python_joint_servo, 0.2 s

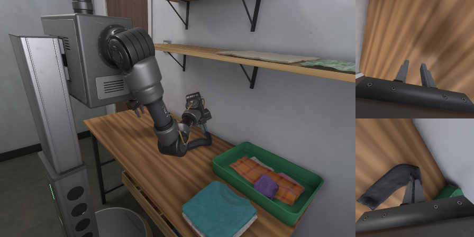R joints 17 8 -18 101 -23 -97 -20, 554 -216 88, 37 -17 -91, 78 -47 41, 4. L joints 20 32 -68 129 49 -103 -57, 398 183 100, 37 0 -93, -92 -18 -36, 30. Torso joints 849. Base. Camera -249 -751 585, 66 62 -41, 70 -71 5
right.servo_j([0.305, 0.143, -0.307, 1.760, -0.406, -1.698, -0.348])
right.gripper.move(0.004)
left.servo_j([0.347, 0.554, -1.190, 2.252, 0.857, -1.798, -0.989])
left.gripper.move(0.030)
torso.move(0.849)
base.move(0.000, 0.000, 0.000)

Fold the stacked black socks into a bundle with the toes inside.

right.servo_j([0.276, 0.258, -0.472, 1.840, -0.411, -1.619, -0.300])
right.gripper.move(0.002)
left.servo_j([0.349, 0.554, -1.191, 2.253, 0.855, -1.801, -0.987])
